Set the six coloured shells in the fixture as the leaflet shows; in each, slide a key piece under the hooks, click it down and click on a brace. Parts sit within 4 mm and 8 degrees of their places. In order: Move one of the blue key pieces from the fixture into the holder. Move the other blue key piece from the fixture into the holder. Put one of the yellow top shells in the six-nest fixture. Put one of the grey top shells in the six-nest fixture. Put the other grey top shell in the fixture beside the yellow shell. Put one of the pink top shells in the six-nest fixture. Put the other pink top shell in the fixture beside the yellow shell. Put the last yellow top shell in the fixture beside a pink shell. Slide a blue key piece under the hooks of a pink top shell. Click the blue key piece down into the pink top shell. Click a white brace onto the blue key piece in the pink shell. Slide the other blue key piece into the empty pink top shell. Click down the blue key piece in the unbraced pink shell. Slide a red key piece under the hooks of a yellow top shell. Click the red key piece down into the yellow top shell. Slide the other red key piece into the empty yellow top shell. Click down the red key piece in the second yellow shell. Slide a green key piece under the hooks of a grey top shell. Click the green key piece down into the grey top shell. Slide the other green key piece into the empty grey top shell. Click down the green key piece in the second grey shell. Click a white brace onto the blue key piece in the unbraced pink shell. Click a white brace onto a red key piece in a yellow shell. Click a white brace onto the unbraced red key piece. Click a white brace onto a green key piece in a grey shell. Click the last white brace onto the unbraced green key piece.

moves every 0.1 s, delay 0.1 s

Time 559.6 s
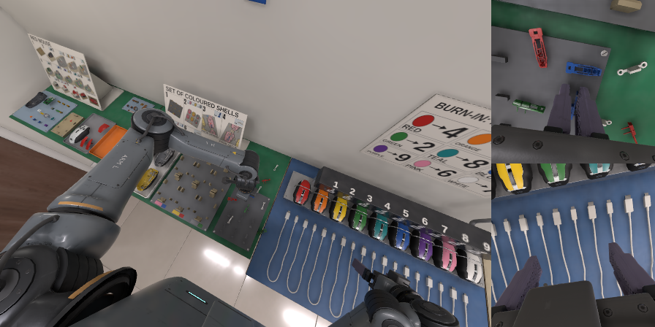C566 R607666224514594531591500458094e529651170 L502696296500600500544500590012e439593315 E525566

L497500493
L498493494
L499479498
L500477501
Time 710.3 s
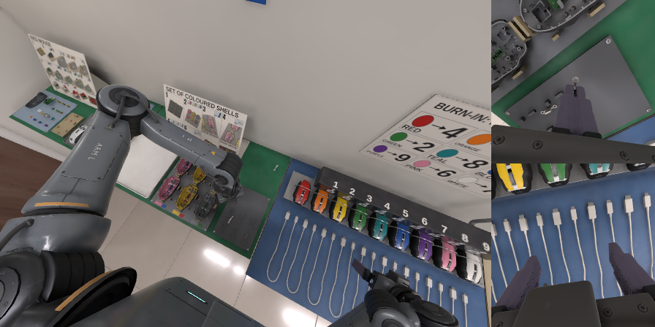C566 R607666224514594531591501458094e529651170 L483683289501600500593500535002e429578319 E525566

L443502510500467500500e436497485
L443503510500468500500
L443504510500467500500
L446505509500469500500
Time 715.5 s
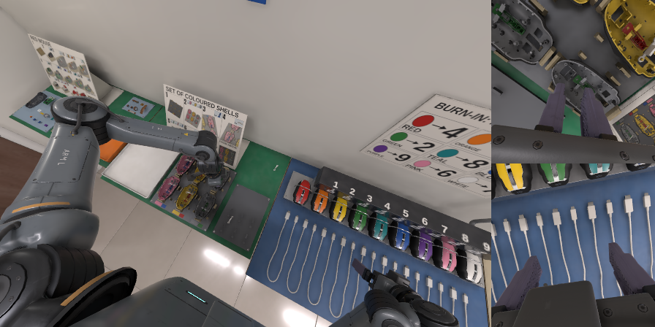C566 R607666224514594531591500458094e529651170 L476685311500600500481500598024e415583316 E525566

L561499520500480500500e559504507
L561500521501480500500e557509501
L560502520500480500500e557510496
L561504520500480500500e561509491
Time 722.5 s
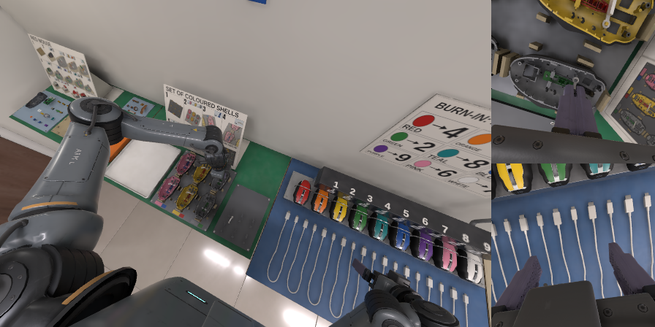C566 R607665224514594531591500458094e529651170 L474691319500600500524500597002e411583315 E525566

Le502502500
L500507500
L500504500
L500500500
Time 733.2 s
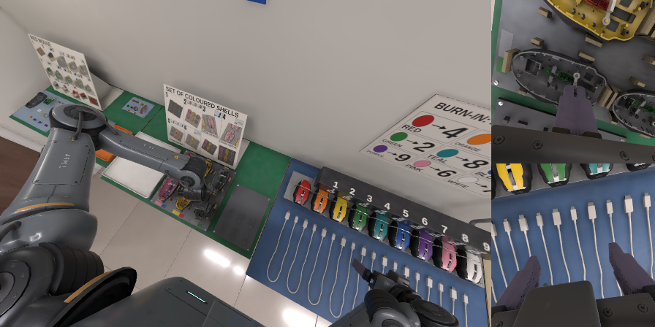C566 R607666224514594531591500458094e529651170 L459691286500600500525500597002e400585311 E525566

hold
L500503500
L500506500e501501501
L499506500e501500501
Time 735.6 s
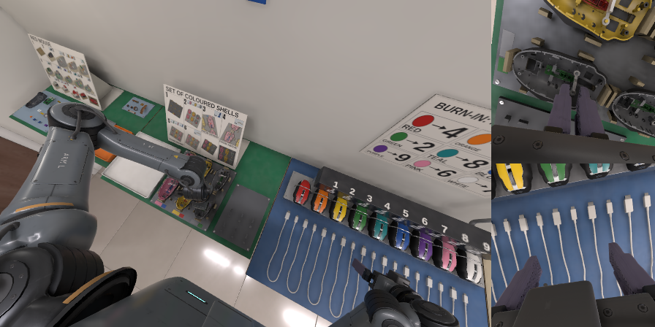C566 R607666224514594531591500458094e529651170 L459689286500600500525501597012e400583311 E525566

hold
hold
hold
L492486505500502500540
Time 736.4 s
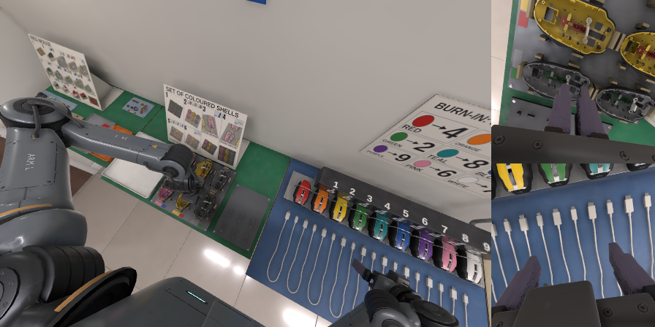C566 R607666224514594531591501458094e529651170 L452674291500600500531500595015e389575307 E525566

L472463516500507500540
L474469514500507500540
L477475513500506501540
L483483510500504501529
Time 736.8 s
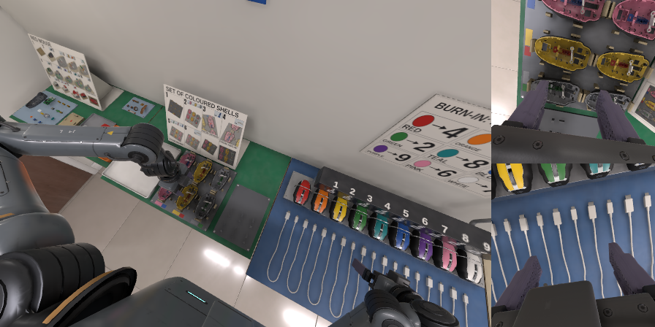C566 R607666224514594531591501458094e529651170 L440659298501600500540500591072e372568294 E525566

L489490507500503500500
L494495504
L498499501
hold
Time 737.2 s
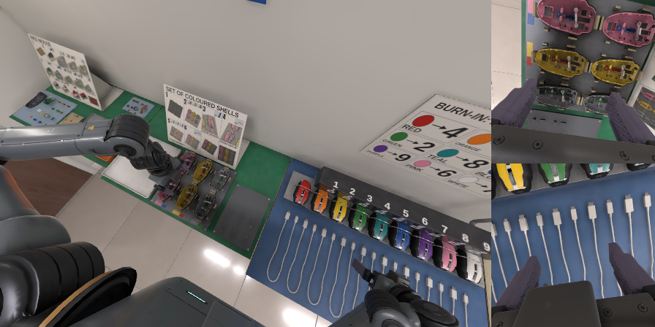C566 R607666224514594531591500458094e529651170 L436655300500600500544500590094e366568288 E525566

hold
hold
hold
hold
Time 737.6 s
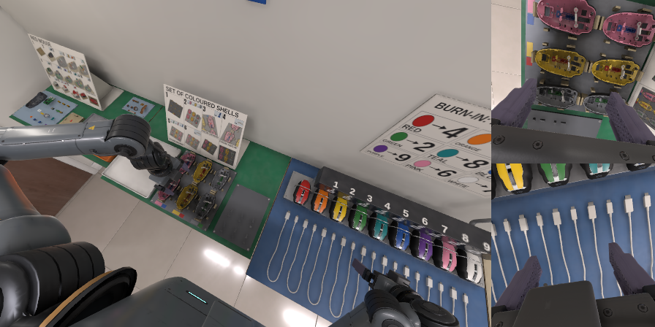C566 R607666224514594531591500458094e529651170 L436655300500600500544500590094e367568288 E525566

hold
hold
hold
hold
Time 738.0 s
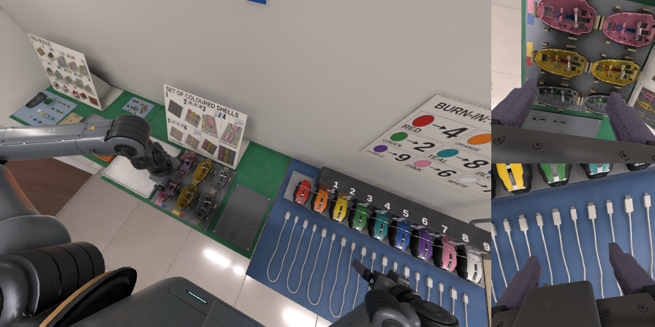C566 R607666224514594531591500458094e529651170 L436655300500600500544500590094e367568288 E525566

done
